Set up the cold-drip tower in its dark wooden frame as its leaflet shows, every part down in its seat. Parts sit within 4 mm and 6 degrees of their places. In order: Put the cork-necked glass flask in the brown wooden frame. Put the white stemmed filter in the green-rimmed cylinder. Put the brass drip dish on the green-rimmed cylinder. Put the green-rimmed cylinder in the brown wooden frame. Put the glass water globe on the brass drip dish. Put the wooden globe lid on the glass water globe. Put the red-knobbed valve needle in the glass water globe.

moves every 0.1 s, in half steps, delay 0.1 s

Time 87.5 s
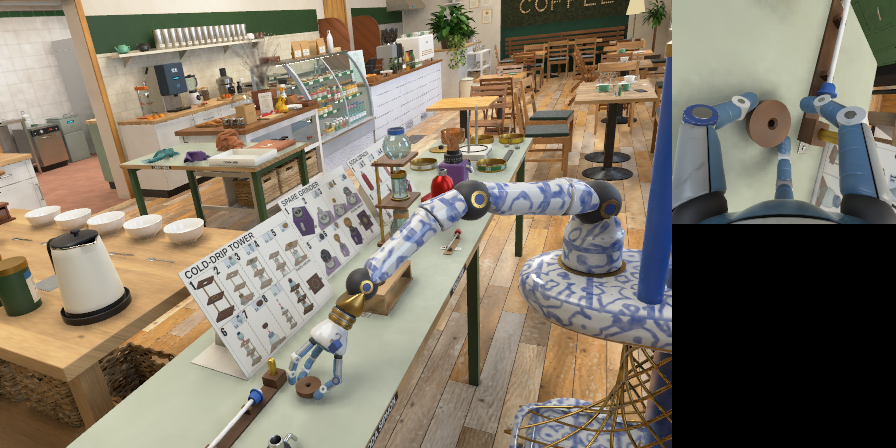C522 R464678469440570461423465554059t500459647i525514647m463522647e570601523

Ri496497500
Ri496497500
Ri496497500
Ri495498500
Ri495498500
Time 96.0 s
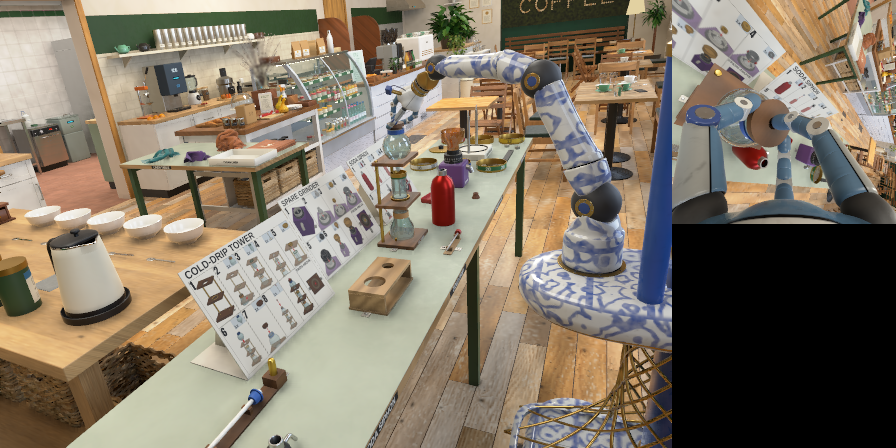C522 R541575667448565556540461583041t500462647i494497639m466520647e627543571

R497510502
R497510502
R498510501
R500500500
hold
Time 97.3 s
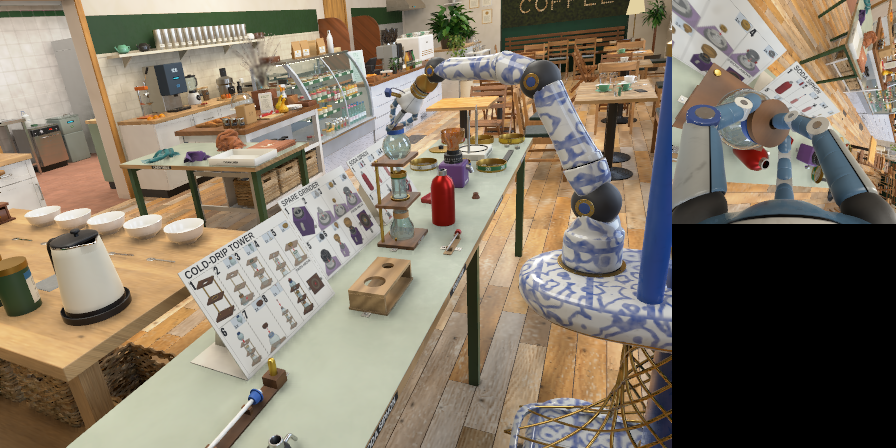C522 R540576668449565556541461583041t500462647i494497639m466521647e626543571

Rt500498500i502501501m498500500
Rt500498500i503501501m498500500
Rt500496500i506503501m496502500
Rt500490500i519511505m491504500
Rt500488500i526515505m489506500
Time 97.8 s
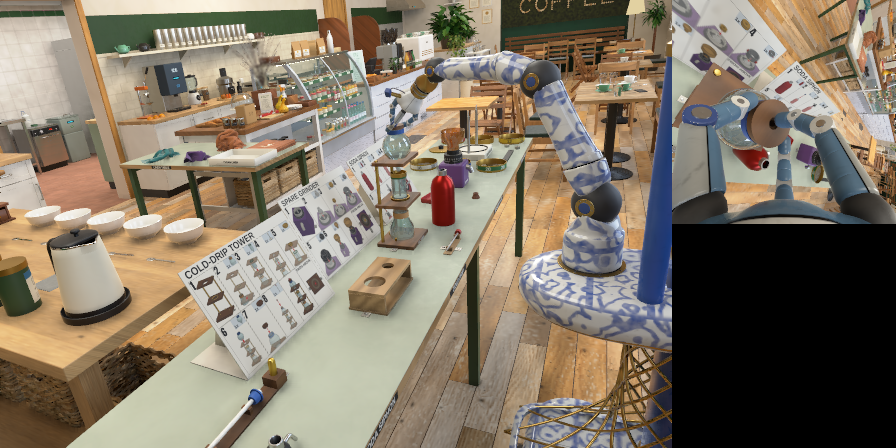C522 R541576668449565556541461583043t500458647i498499640m462522647e626543571

Rt500492500i528516505m493504500
Rt500498500i527516503m498501500
Rt500503500i521512502m502499500
Rt500504500m503498500
Rt500505500m504498500
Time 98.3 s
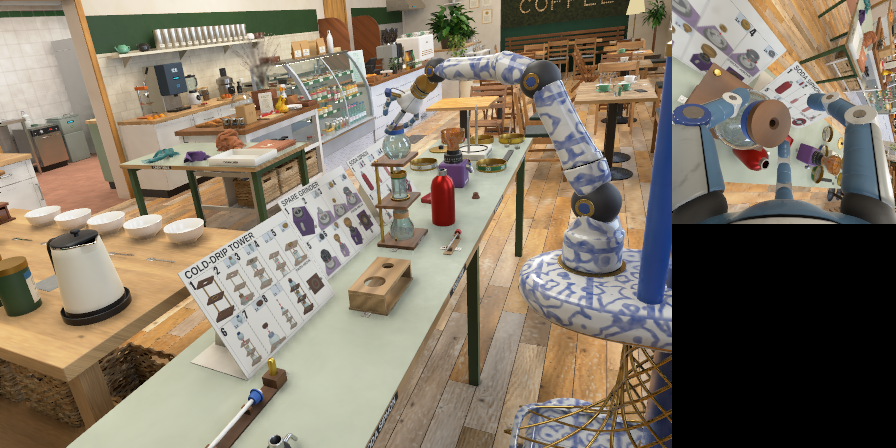C522 R541576668449565556541461583080t500451647i537521647m455526647e626543571

Rm504497500
Rm504498500
hold
R500498500
R505482497
R511464491t500502500i498499500m501499500
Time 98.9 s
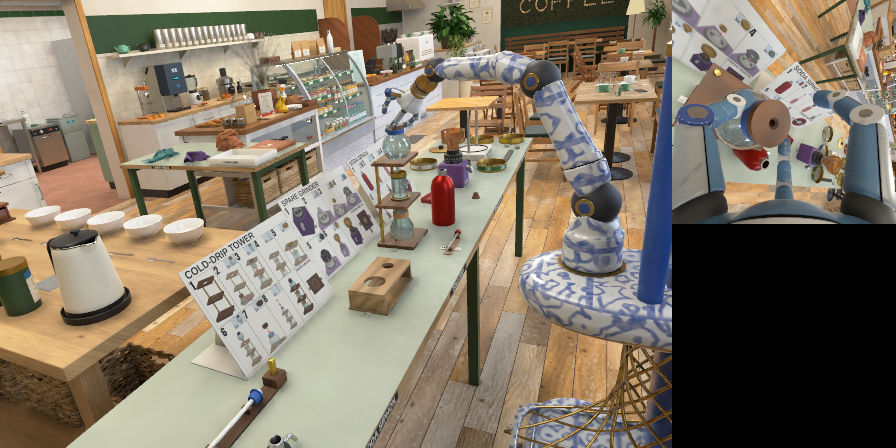C522 R541575668449565556541461583076t500454647i539523647m460523647e627543571

R518448481t500505500i496497500m504497500
R524446474498502501500t500505500
R530466473494506502500t500505500i496498500m505497500
R532496476489512502500t500502499i497499499m503499499
R538524474485518503500t500506498i492496498m507496498
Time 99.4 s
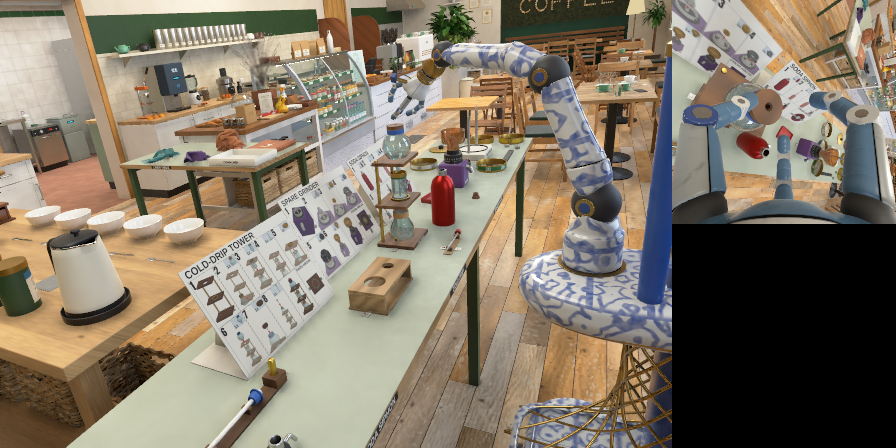C522 R547566662450566556545465582065t500460647i535520647m465520647e631539566

R548538470481524503500t500501500i498499500m502499500
R554546469476526504500t500504499i495497499m505497499
R555552470473528503500t500499501i503502501m498501501
R554554473473530503500
R553556474473530503500t500498501
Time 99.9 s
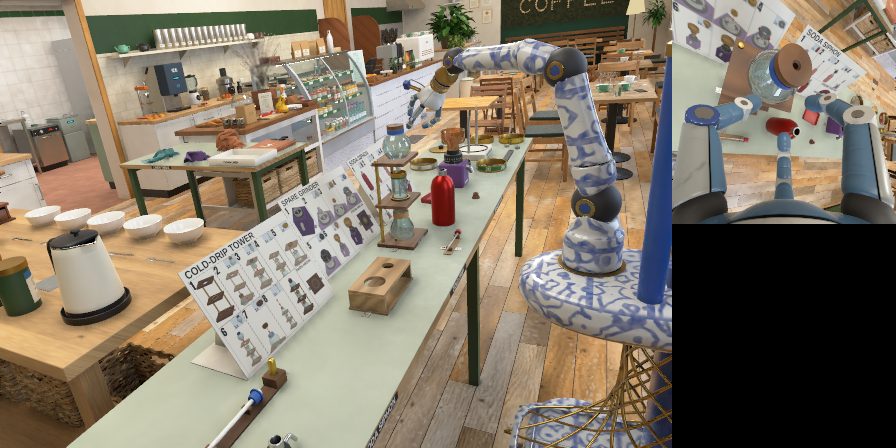C522 R561578654460575552565483574059t500462646i532519646m467519646e637536557

R551556475473530503500
R549558479473530503500i501500500
R548560482475530505500
R548560485475530505500
R545560489473528503500
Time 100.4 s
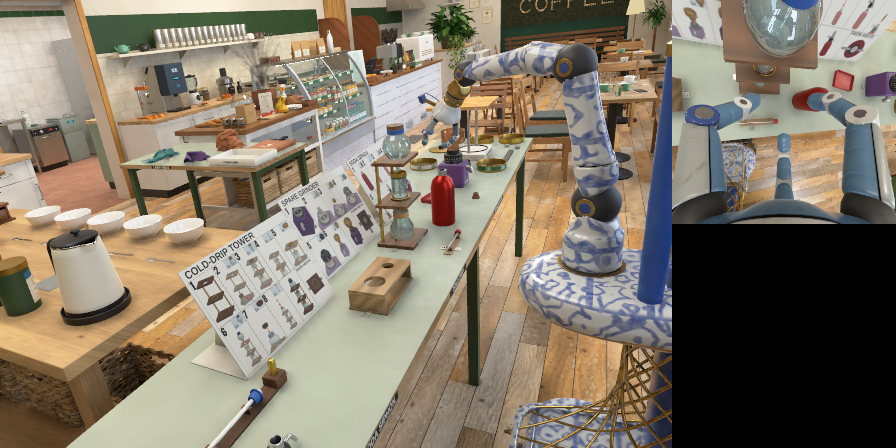C522 R574594648469584544583502555062t500461647i534519647m466519647e640534554

R543564493473528503500
R540566495475530505500
R538566496475530505500
R536566500475530505500
R534568504475528505500
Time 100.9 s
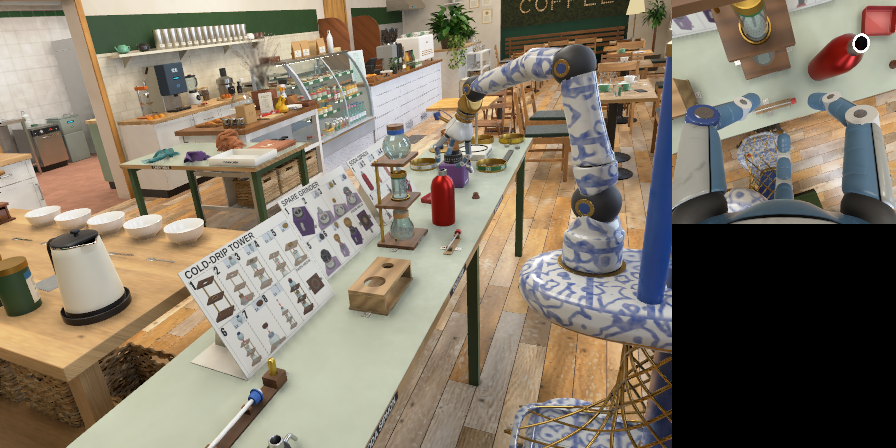C522 R584610646474591532594515532062t500461647i534519647m466519647e640535556

R532570508475528505500
R531572510475530505500
R527572515476530504500
R525574519476528504500
R523576523475528505500
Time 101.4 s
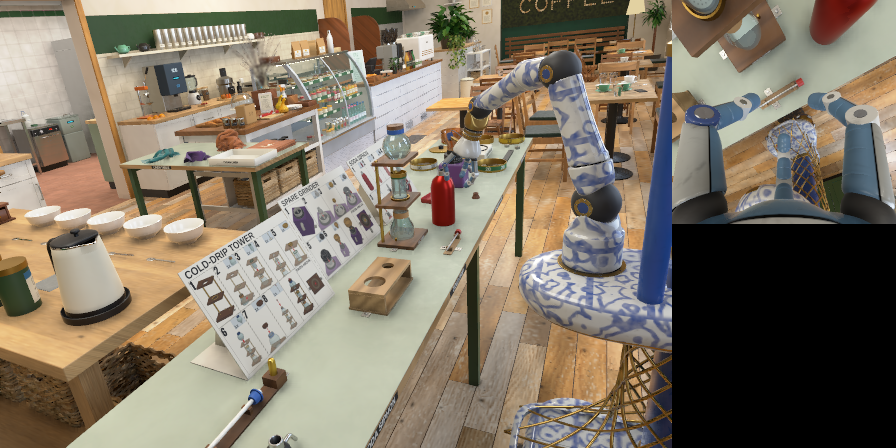C522 R592629648477596518597523502062t500461647i534519647m466519647e636538566

R518578527475530505500
R513578530476530504500e488540571
R511578534477530506500e490546574
R506574537477528506500
R501570538480524506500
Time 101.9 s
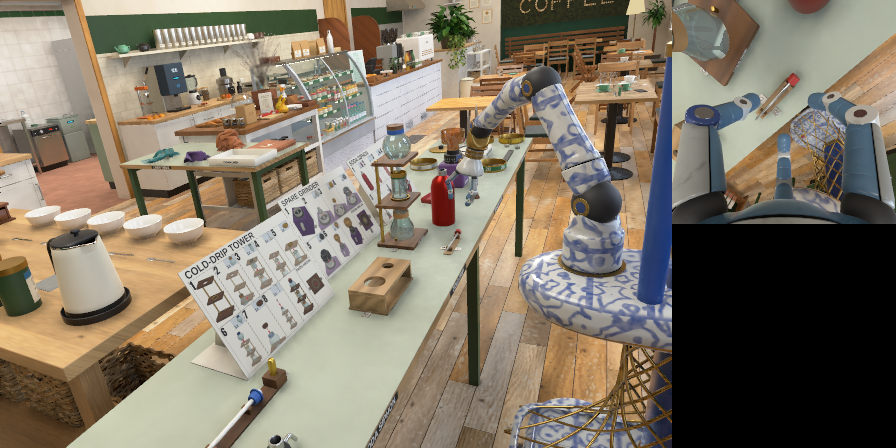C522 R596651657475597500592524468062t500461647i534519647m466519647e631551587

R497556531484520506500
R498538523489514502500
R499520513494508502500
hold
hold
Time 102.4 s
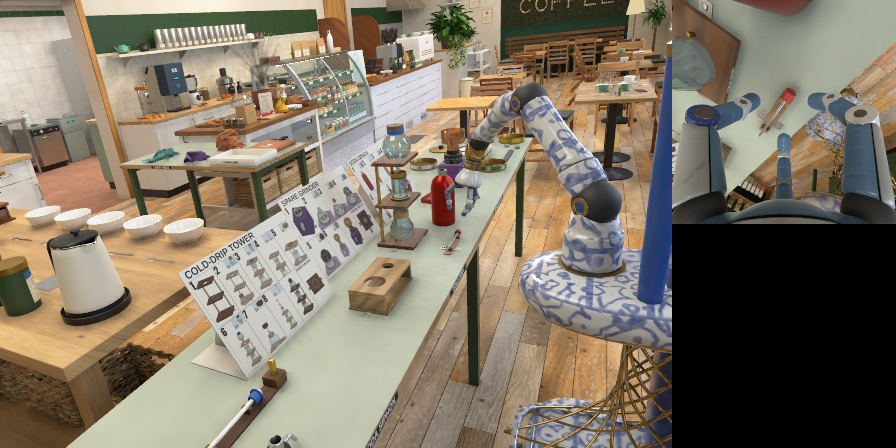C522 R595660662472596494587522456062t500461647i534519647m466519647e629559596

hold
R501514494499500496500
R502532489499500491500
R502552484496498486500
R502562482494498484500
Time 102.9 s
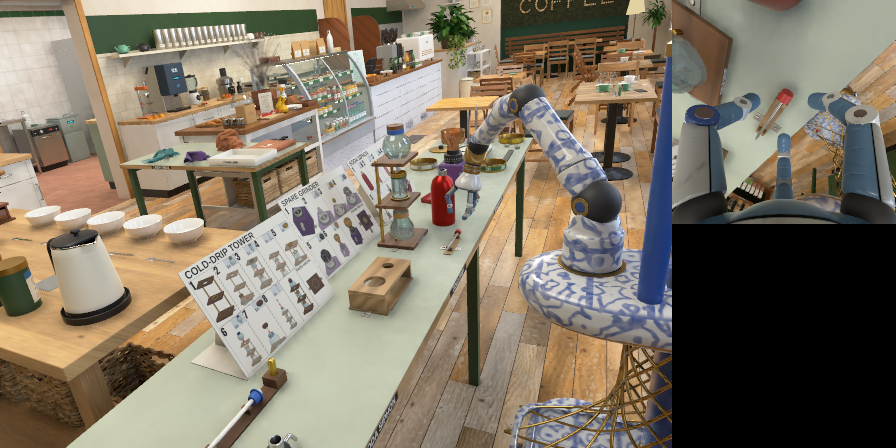C522 R596666660478597493588517456062t500461647i534519647m466519647e626561597

R500562483496500486500
R499556488499500491500
R497542492
R498532497501500497500
R499516498
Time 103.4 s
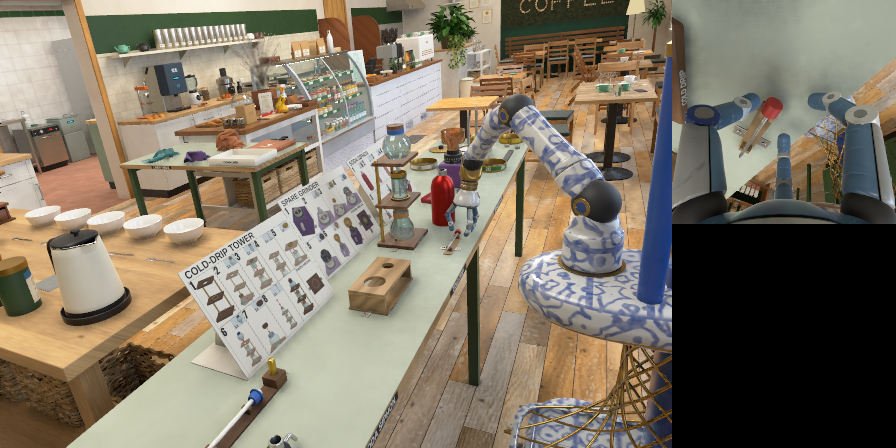C522 R596679657484598491589510456062t500461647i534519647m466519647e622566600

hold
hold
Rt500503500i498499500m503499500
Rt500505500i496498500m504498500
Rt500505500m504497500
Rt500505500i496498500m504497500
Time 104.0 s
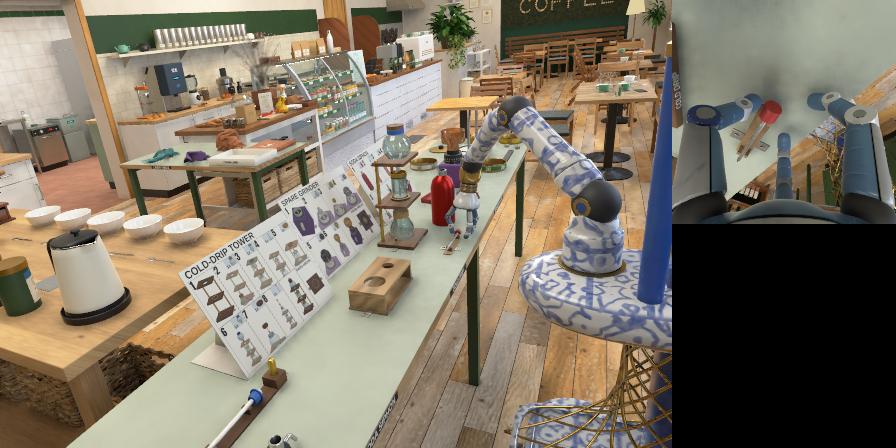C522 R596680657485598491589509456056t500465647i532518647m469518647e621567600

Rt500505500i496497500m504497500
Rt500505500i496497500m505498500
Rt500500499i496498500m505498500
Rt500499500i496498500m504498500
Ri496498500m504497500
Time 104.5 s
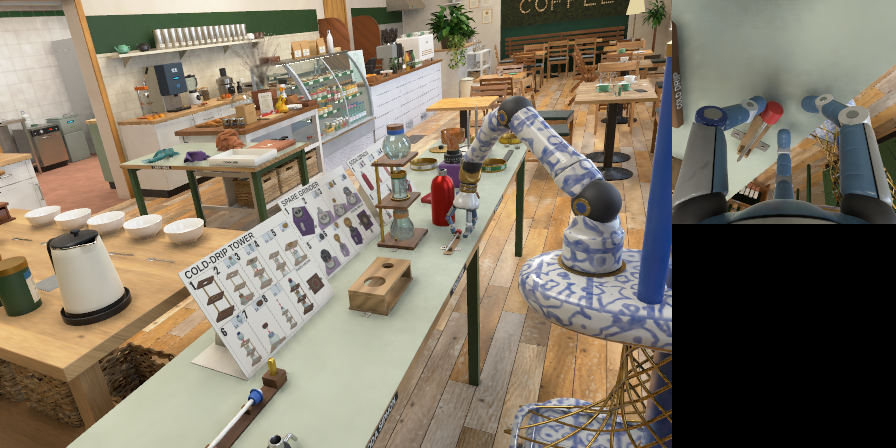C522 R596680657485598491589510456045t500468647i526515647m475515647e621567600

Ri496498500m504497500
Ri496498500m504497500
Ri496498500m505498500
Ri496497500m505498500
Ri496497500m505498500
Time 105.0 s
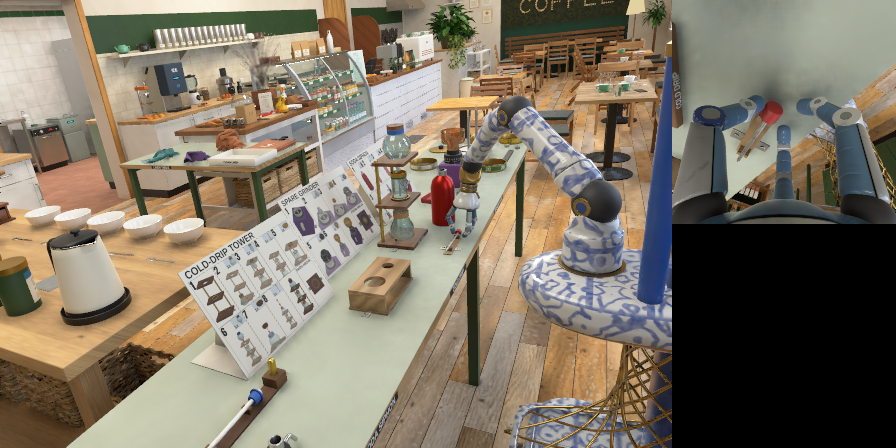C522 R596680657485598491589509456037t500467647i521512647m481511647e621567600

Ri496497500m504497500
Ri496498500m504497500
Ri495498500m505497500
Ri495498500m505497500
Ri495497500m505497500
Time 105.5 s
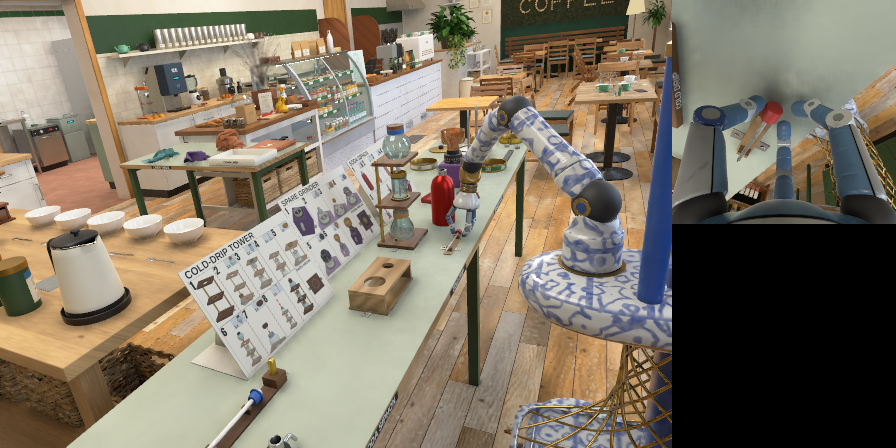C522 R596680657485598491589509456027t500467647i515509647m487507647e621567600

Ri495497500m505497500
Ri495497500m505497500
Ri495497500m505497500
Ri495497500m504498500
Ri495497499m503498499
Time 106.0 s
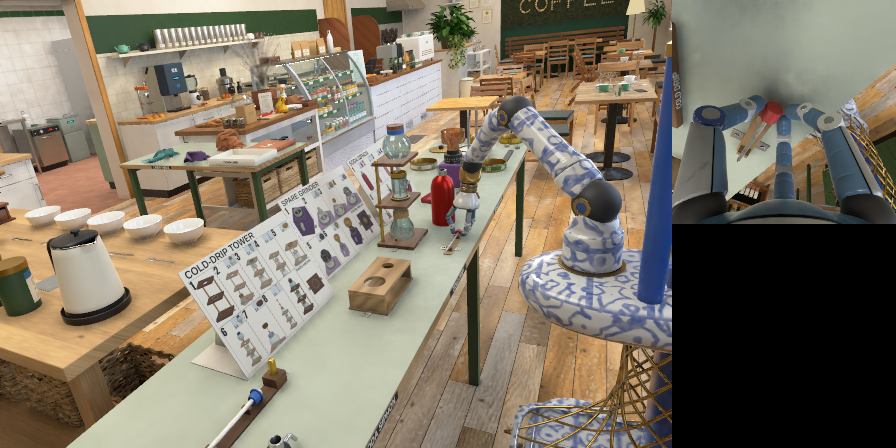C522 R596680657485598491589509456017t500467647i508505647m494503648e621567600

Rt500508498i492495495m509495494
Rt500515495i484491488m517491488
Rt500520492i479489483m522488482
Rt500518493
Rt500518493i480490485
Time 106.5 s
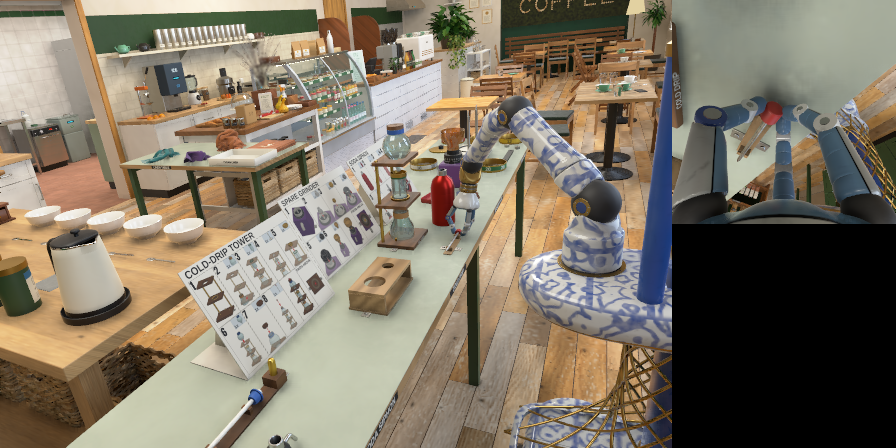C522 R596680657485598491589509456012t500470646i506502646m495502646e621567600

Rm522488484
hold
R500496500
R500478500
R500456500
R503434501504496502500
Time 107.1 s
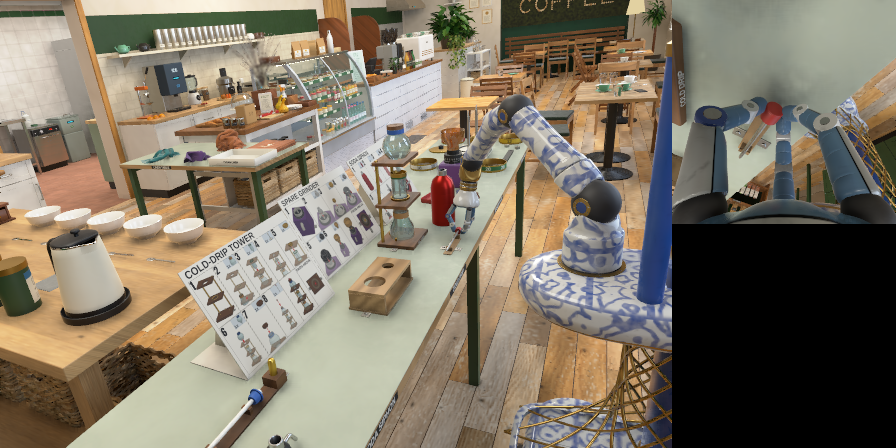C522 R596676657485598491589510456012t500470646i506502646m495502646e621565599

R505420504509494503500
R507408507518488505500
R508402509523482506500
R507398510527478508500
R502396506530478509500e542442440
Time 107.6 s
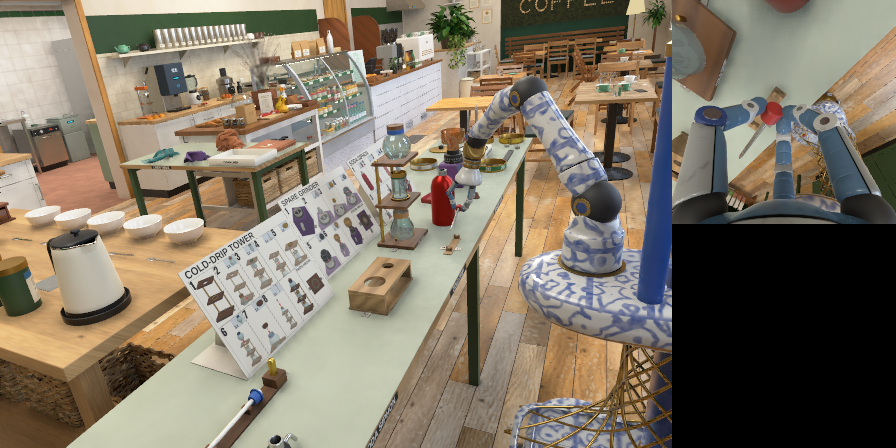C522 R597655659481598503593519467012t500470646i506502646m495502646e626554589

R496394501532478508500e543446435
R491396494530478509500
R483398490530478509500
R478398486530478509500
R473398482530478509500
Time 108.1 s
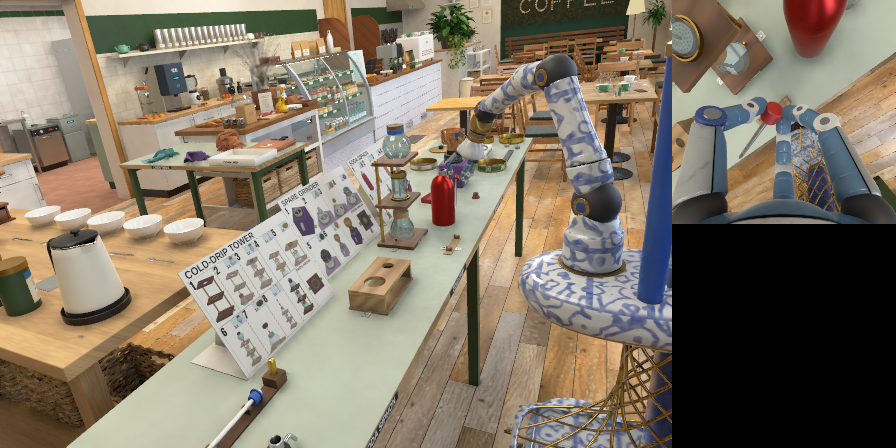C522 R594627659470592526595532494012t500470646i506502646m495502646e636541572

R468398478530478509500
R464398476530478509500
R461400474530478509500
R457402471531478510500
R453404469531478510500
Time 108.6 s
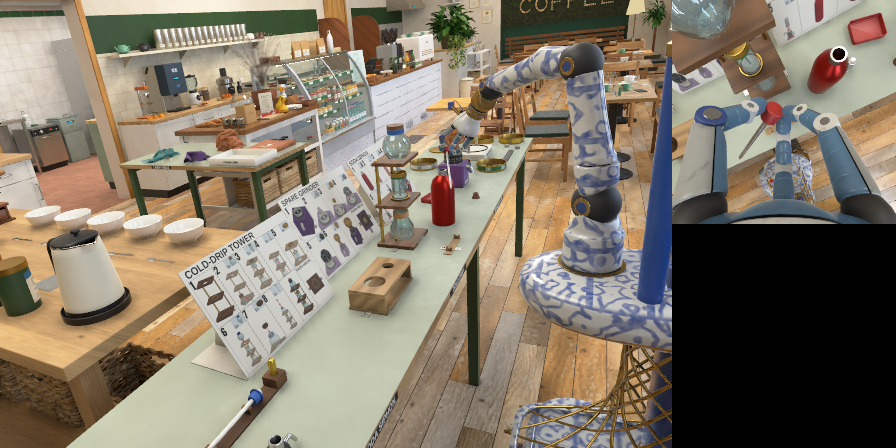C522 R584598652455578544589537525012t500470646i506502646m495502646e645534552

R450404469530478509500
R447406471530478509500
R445408472529478512500
R443410473529478512500
R440410475531478510500
